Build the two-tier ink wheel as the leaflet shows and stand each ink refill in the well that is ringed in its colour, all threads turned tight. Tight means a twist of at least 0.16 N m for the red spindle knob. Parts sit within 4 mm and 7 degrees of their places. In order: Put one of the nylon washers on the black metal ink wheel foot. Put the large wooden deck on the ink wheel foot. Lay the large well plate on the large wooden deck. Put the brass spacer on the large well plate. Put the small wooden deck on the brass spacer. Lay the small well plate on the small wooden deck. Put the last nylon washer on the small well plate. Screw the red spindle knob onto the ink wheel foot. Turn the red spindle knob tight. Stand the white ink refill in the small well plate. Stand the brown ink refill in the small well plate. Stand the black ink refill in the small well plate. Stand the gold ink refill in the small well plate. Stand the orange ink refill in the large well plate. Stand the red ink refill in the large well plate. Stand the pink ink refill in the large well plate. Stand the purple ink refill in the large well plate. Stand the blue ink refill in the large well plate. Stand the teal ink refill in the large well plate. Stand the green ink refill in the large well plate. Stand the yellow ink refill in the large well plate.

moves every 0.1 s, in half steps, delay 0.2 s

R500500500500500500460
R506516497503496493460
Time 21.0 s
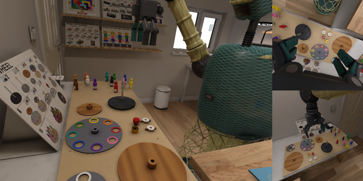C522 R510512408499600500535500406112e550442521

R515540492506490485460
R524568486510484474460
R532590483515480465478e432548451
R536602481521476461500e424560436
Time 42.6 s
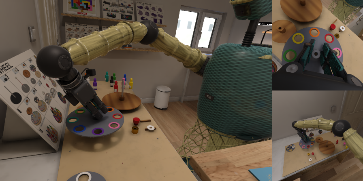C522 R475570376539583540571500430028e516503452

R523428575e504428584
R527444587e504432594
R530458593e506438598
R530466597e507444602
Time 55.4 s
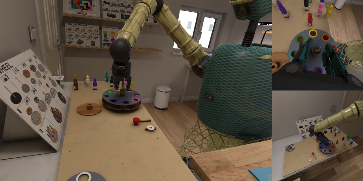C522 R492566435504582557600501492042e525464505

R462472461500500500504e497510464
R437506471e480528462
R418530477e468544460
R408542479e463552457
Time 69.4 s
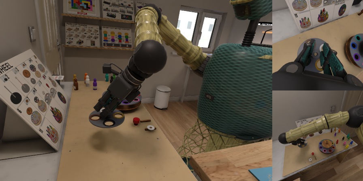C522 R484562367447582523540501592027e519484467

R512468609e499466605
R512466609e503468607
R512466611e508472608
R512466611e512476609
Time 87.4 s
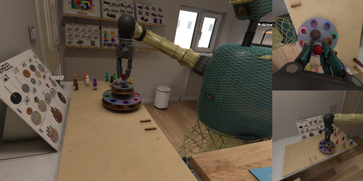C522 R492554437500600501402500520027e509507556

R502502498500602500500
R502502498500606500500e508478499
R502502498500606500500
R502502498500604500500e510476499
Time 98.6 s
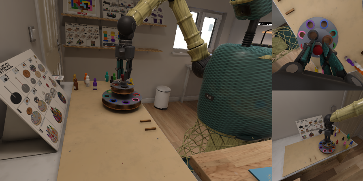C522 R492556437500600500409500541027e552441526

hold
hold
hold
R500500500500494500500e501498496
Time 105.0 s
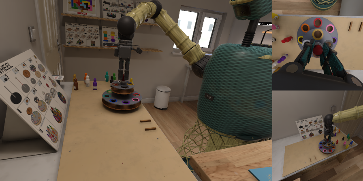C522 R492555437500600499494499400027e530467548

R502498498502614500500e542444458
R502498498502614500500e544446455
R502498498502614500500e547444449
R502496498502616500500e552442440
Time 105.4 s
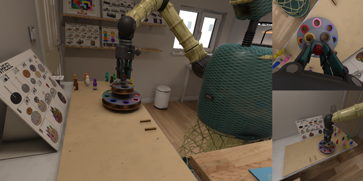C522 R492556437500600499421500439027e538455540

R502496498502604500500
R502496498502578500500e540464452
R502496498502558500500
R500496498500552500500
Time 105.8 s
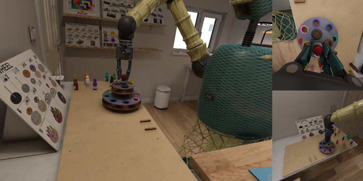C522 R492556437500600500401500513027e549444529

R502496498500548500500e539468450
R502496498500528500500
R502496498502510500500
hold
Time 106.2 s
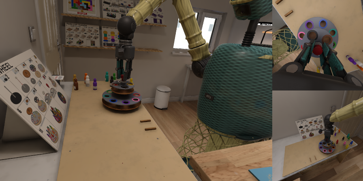C522 R492556437500600499412500548027e556438520

hold
hold
R502496498500498500516
hold
hold
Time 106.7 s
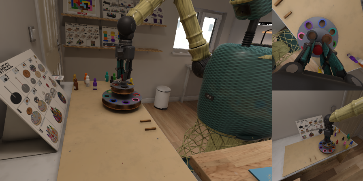C522 R492556437500600500413500550027e558437518

R500500500500500500500
R498500500500496500500e505498495
R500500500500472500500e507496491
R502502500500442500500
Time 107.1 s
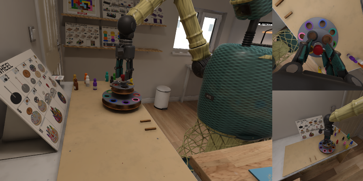C522 R492555437500600500413500549043e558437518

R502502500500412500500
R498502502500394500500e447542568
R498500502498388500500
R500500498498384500500e441556569
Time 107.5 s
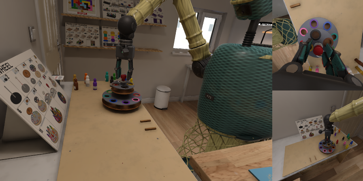C522 R492555437500600500401500512043e555439521

R502500498500386500500e442558561
R500502500500386500500
R500502500500386498500e450558548
R502500498500386500500e454560543
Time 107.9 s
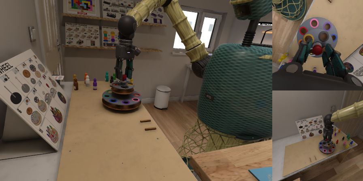C522 R492555437500600500426500433043e543450536

R500500498500384500500
R502500500500384500500e460556532
R502500500500388500500
R500502500500390500500e465552525
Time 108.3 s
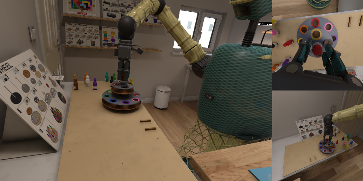C522 R492555437500600500502500400043e533462545

R500500500500390498500
R500500498500392498500e472546516
R502500498500392500500
R502502500500390500500e476542514
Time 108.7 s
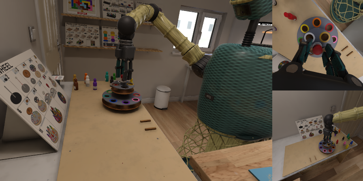C522 R492555437500600500576500435043e526473550

R502500500500388500500
R500500500500390500500e477542511
R500500498500390500500
R500502498500390498500e479540509
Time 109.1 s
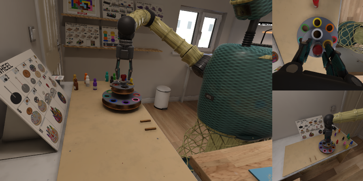C522 R492555437500600500599500510043e521482553

R502500500500392498500
R502500500498394500500e485534508
R502500500498396500500
R500500500500394500500e484534504
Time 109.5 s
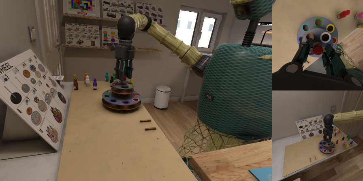C522 R492555437500600500560500580043e517490555

R500500498500396500500
R500502498500396500500e486532502
R502500500500394500500
R502500500500394498500e488528502
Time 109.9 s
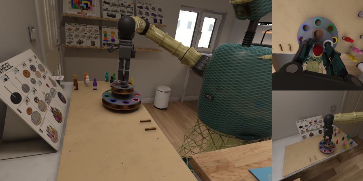C522 R492555437500600500487500599043e514496556

R500498498500396500474
R500500498500428500500e492520499
R502500500500468500500
hold
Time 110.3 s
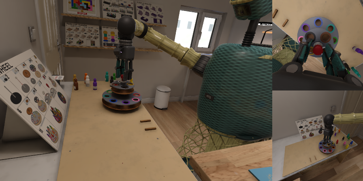C522 R492555437500600500421500561040e511502556

R502502500500502500500
R502502500500532500500
R502502500500574500500e506482499
R502502500500600500500
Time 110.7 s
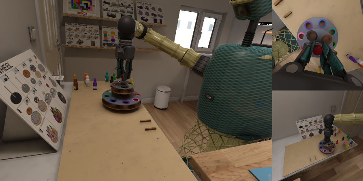C522 R492555437500600500413500549027e511504556

R502502500500606500500e512472498
R502502500502606500500
R502502498500606500500e512474496
R504500497500606500500
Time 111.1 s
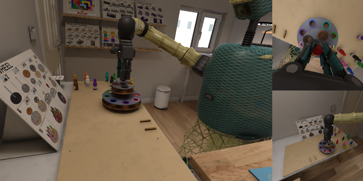C522 R492555437499600500460500592027e513498556

R502500498500606500500e511472494
R502500498502608500500
R502500498500608500500e515468494
R502500498500606500500
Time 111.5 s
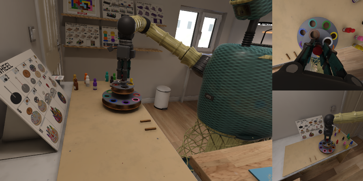C522 R492555438500600500536500593027e515492556

R502500498502608500500e517466490
R502500498502610500500
R501500496500610500500e519462489
R501500496500612500500
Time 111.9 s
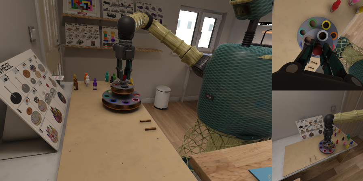C522 R492555438500600500592500540027e519485554

R501500496500610500500e522460485
R501500496502610500500
R500500498500612500500e526458482
R500500498500610500500
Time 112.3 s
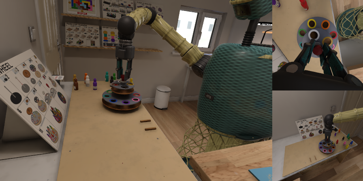C522 R492555438500600500592500460027e524477552

R500500498500612500500e529454478
R500500498502612500500
R500500498502614500500e536448469
R500500498502616502500e539446464
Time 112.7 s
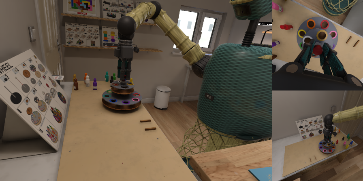C522 R492555437500600500533500405027e530467548

R500498498502616502500
R500498498502616500500e547442451
R500498498502614500500e549444448
R500498498502616500500e552444440
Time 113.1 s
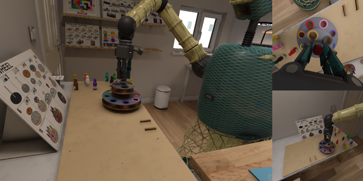C522 R492556437500600499449499414027e538455540

R500498498502616500500e555444431
R502498498504616499500e558446425
R502498498502608500500
R502498498502584500500e556458425
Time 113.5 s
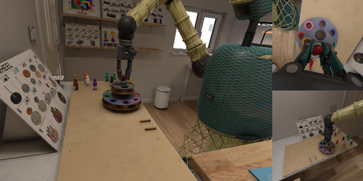C522 R492556437500600499402500482027e549444529

R502498498502562500500e557462419
R502496498500548500500e555468419
R500496498500536500500e547476435
R500496498500520502500
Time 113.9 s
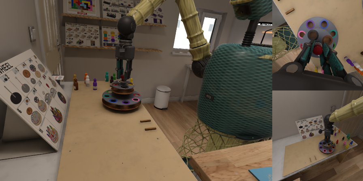C522 R492556437500600500410500544027e561435513

hold
hold
R500498498500502500517
hold
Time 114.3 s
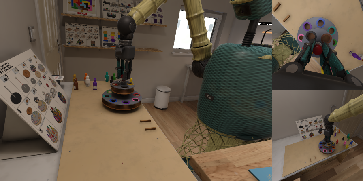C522 R492556437500600500418500558027e567432504

hold
R502498500
R502490500
R500470500e527488488
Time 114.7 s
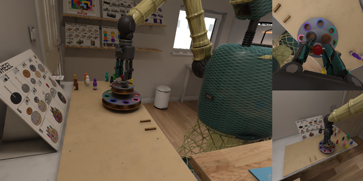C522 R492555437500600500419500559044e567432504

R497454505500496500491e540484480
R490456512500492500500e532488483
R471472526500488500500e510496497
R448496546500478500500e475510524
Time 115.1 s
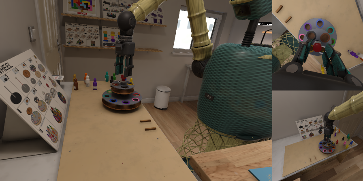C522 R492550438500600500418500558044e572429502

R432510560500470500500e449522550
R425514569500468500500e438528561
R423516572502466500500e438532561
R425516569502466500500e440534561
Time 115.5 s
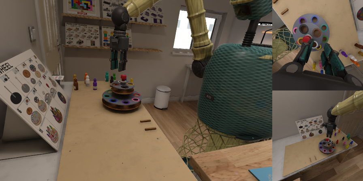C522 R482547446500600500410500545035e568431507

R423516570500466502500e444538561
R423514570500466502500e448540558
R423514572500464502500e447542556
R423514570500466502500e449544554
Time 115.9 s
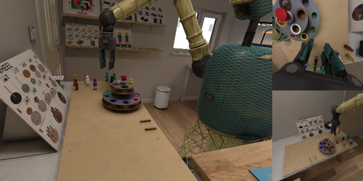C522 R465550461501600500402501521035e555439520

R423516570500466502500e451546552
R423516570500464500500e452550547
R425516567502466500500e453550541
R427520565502468502500e457552539
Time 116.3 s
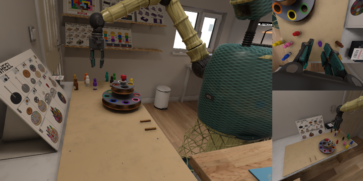C522 R448554477500600500400500495035e544449533

R437530556500472502500
R455552541500480502500
R473564524500488502500
R489558510500494502500
